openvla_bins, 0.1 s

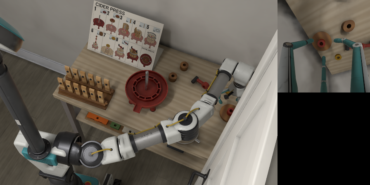R 472 64 1697, 3 52 85, -16 -84 52, 84, tips 0 -48 200, 42 24 200, -42 25 200. Base. Camera 1595, -1 -50 -87

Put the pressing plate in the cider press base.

131 129 129 128 128 128 124 128 128 128 128 128 128 128 128 128 128 128 128
